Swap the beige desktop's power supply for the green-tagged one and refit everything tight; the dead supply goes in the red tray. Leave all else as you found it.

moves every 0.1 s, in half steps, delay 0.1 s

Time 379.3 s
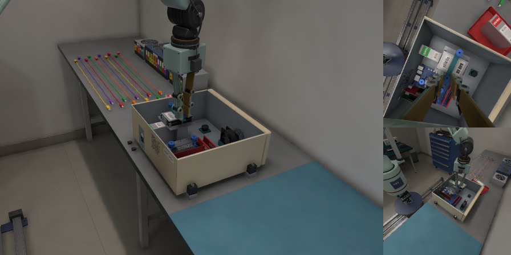C532 R498637501500600500574500567022e447471432

R500500500500584500490
R500500500500584500500
R500500500500582500500
R500500500500578500500
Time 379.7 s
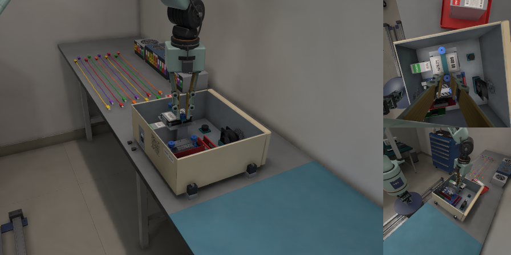C532 R498637501500600500599500511022e447471433

R500500500500554500500
hold
hold
hold
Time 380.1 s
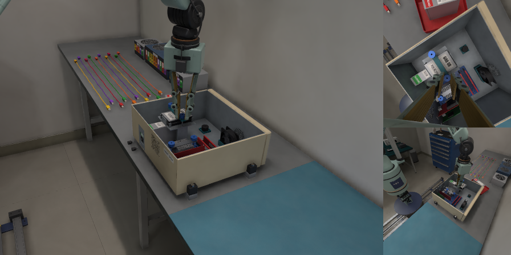C532 R498638501500600500598500481022e447471433

R500498500500468500510
R500498500500434500506
R502500501500418500500
R500500500500416500500
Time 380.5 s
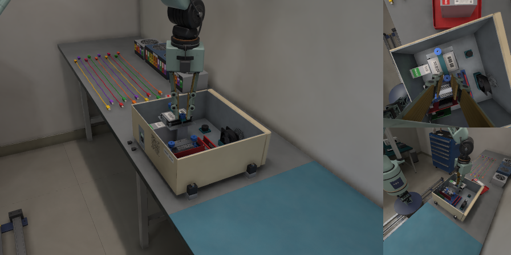C532 R498637501500600500599500512029e447471433

R500500500500418500500
R500500500500418500500
R500500500500418500500
R500500500500418500500
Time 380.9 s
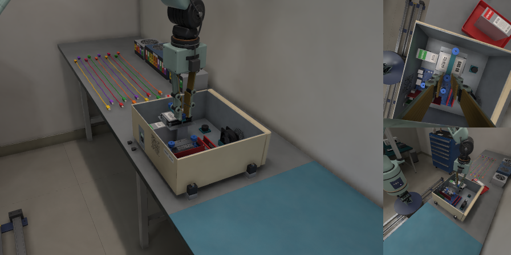C532 R498637501500600500573500568028e447471433

R500498500500444500488
R500500500500508500500
R500502500500560500500
R500500500500582500500
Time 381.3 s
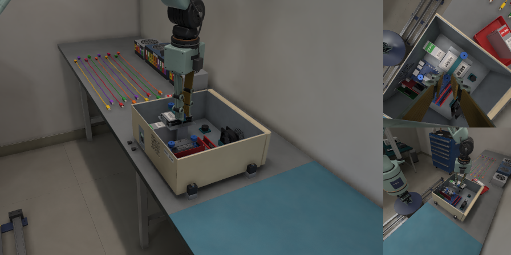C532 R498637501500600500560500580024e447471433

R500500500500582500500
R500500500500582500500
R500500500500582500500
R500500500500584500490
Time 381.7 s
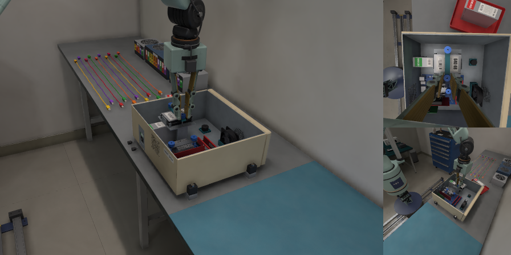C532 R498637501500600500595500531022e447471433

R500500500500584500500
R500500500500562500500
R500500500500528500500
hold
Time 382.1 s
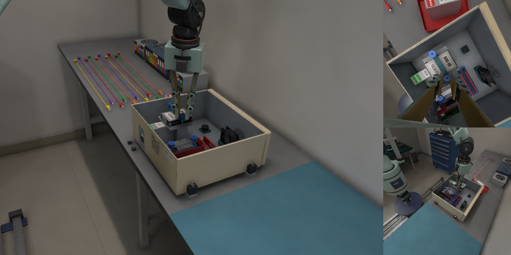C532 R498637501500600500598500482022e447471433

hold
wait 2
R500500500500502500511
hold
hold
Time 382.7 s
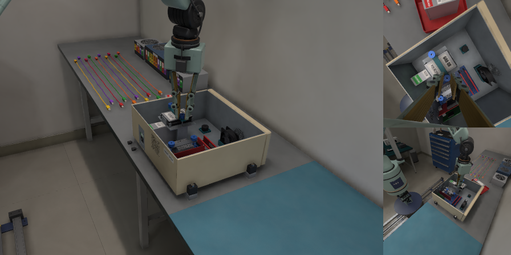C532 R498637501500600500598500481022e447471433

hold
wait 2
R500498500
R500486500
R499474502
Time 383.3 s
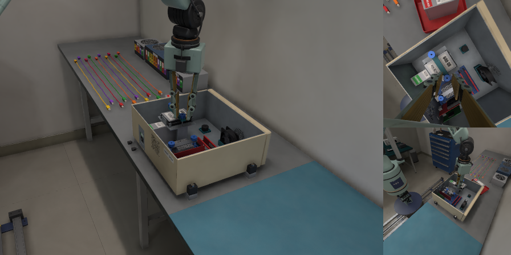C532 R498637501500600500598500480033e447471433

R498470506500496500500
R497476509500490500500
R493488513500476500500
R490496516500460500500
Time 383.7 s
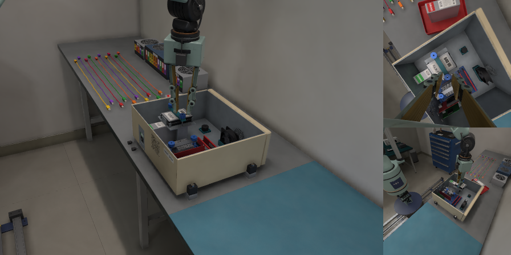C532 R498632502500600500599500483033e445469431

R490502516500446500500
R491500514500436500500
R493498514500434500500
R493500514500434500500
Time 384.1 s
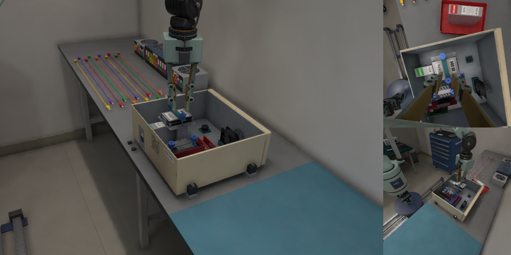C532 R496631505500600500598500521033e444469433

R493500513500434500500
R493500513502434501500
R493500513502434501500
R493502513500434500500
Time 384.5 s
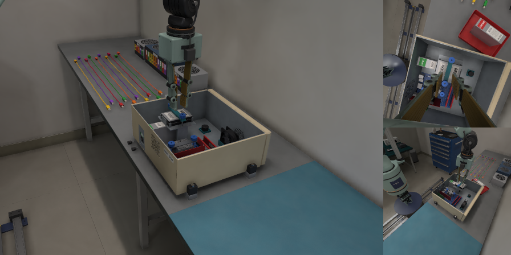C532 R494631508500600500575500566033e443470434

R492500512500434500500
R492500512500434500500
R492500512500432500500
R493500514500432500500
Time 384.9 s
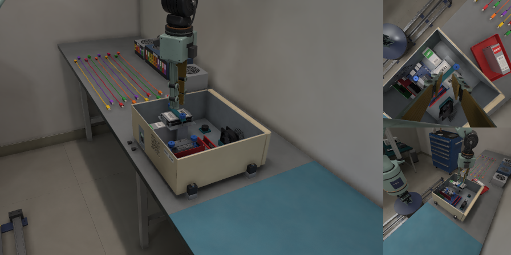C532 R493631511500600500535500594033e442471436

R493500513500434500500
R493500513500434500500
R492502512500434500500
R492500512500434500500
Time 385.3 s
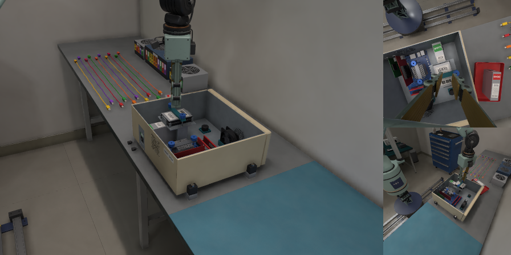C532 R491631513500600500484500599033e441472437

R493500513500434500500
R493500513500434500500
R493502514499434502500
R493500514502436501500
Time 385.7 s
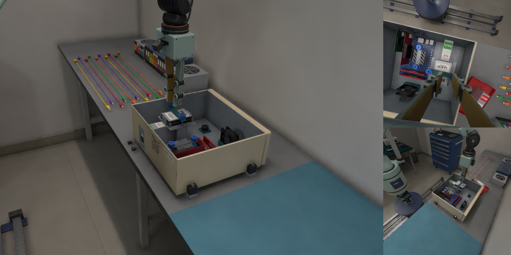C532 R490631516500600500439501579033e440473439

R492500516502446501500
R490500516500460500497
R491512514500476500500
R493524508
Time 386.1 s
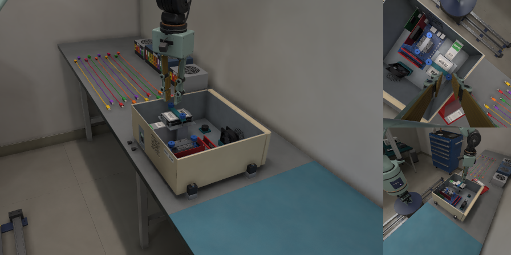C532 R488631519500600500412500548031e439474441

R499528504
R500526500
R501516498
hold
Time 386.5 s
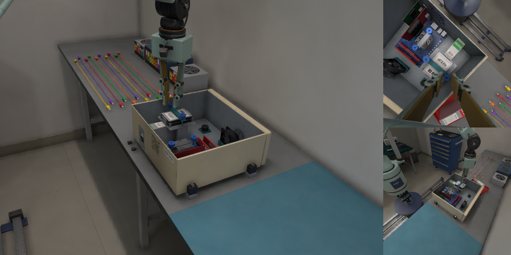C532 R487637521500600500411500545030e440477443

hold
hold
R500500500500504500486
R500500500500534500500
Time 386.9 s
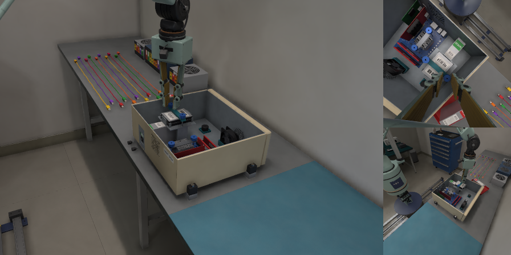C532 R487637520500600500411500545030e440477443

R500500500500564500500
R500500500500578500500
R500500500500582500500
R500498500500582500500
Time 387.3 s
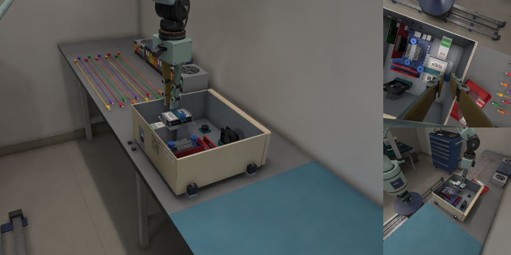C532 R487638520500600500441500581022e440477443

R500498500500580500500
R500498500500582500490
R500498500500582500500
R500498500500582500500
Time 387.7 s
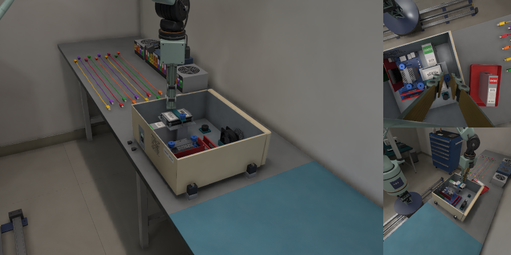C532 R487638521500600500499500600021e440477443

R500498500500582500500
R500498500500582500500
R500498500500580500500
R501498498500582500500
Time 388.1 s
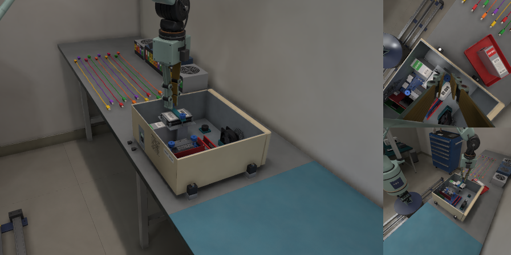C532 R487638521500600500557500582021e440477443

R501498498500582500500
R501498498500580500500
R501498498500582500500
R501498498500582500500
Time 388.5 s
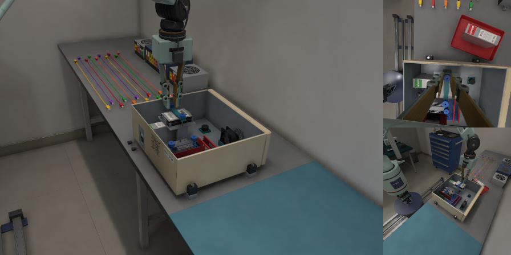C532 R487638521500600500594500535021e440477443

R501498498500582500500
R499498497500574500500
R499498497500544500500
hold
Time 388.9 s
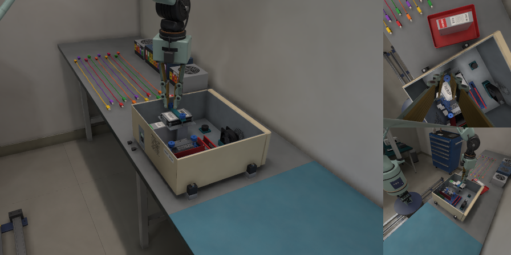C532 R487638521500600500598500480021e440477443

hold
hold
R499498497498500499500
hold
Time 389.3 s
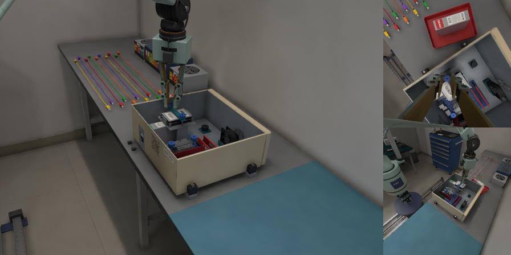C532 R487638521500600500597500478021e440477443

hold
R500500500500500500500
hold
hold
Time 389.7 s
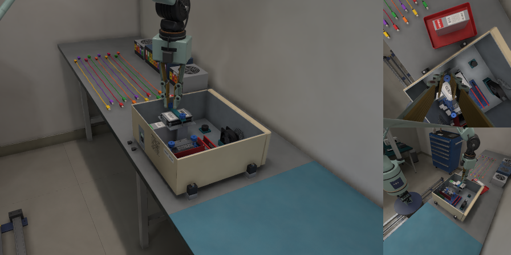C532 R487638521500600500597500477021e440477443

hold
hold
R500500500500466500510
R501498498500432500507
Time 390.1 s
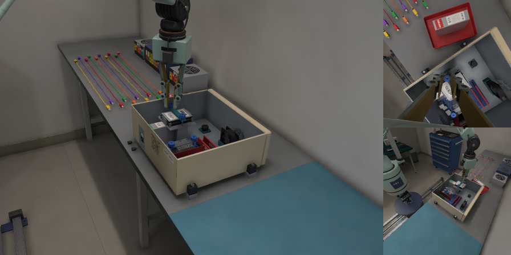C532 R487638521500600500598500480021e440477443

R499498497500420500500
R498500499500420500500
R499500502500420500500
R502500501500418500500
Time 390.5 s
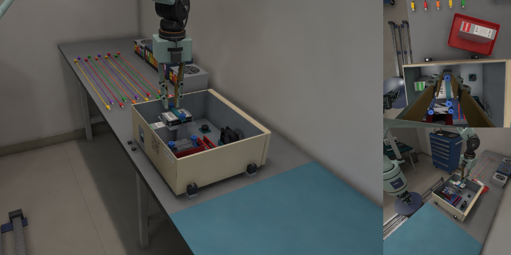C532 R487637521500600500592500538028e440477443

R501500498500418500500
R500500500500420500500
R500500500500420500500
R500500500500418500500
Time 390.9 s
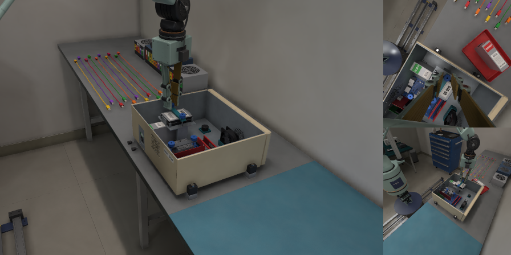C532 R487637521500600500553500585028e440477443

R500500500500418500500
R500500500500418500500
R500500500500420500500
R500500500500420500500
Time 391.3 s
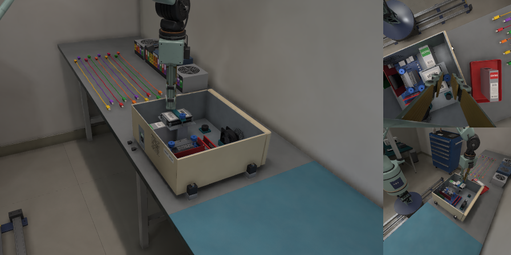C532 R487637521500600500494500600028e440477443

R500500500500418500500
R500500500500418500500
R500500500500418500500
R500500500500420500500
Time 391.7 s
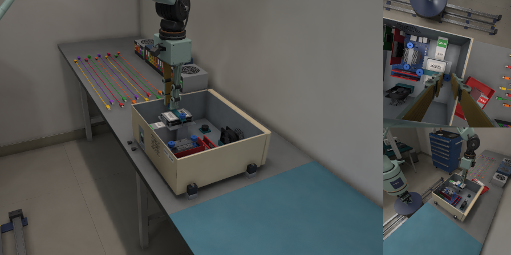C532 R487637521500600500438500578028e440477443

R500500500500420500500
R500500500500420500500
R500500500500418500500
R500500500500418500500
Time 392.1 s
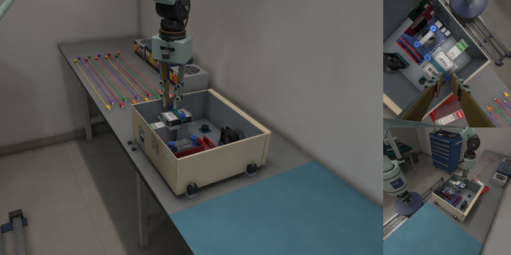C532 R487637521500600500404500529028e440477443

R500500500500418500500
R500500500500418500500
R500500500500420500500
R500500500500420500500
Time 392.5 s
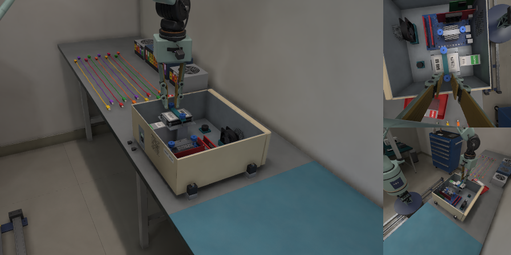C532 R487637521500600500405500468028e440477443

R500500500500418500500
R500500500500418500500
R500500500500420500500
R500500500500420500500
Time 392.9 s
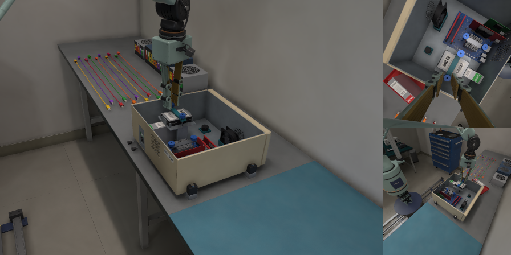C532 R487637521500600500441500419028e440477443

R500500500500418500500
R500500500500418500500
R500500500500420500500
R500500500502420501500
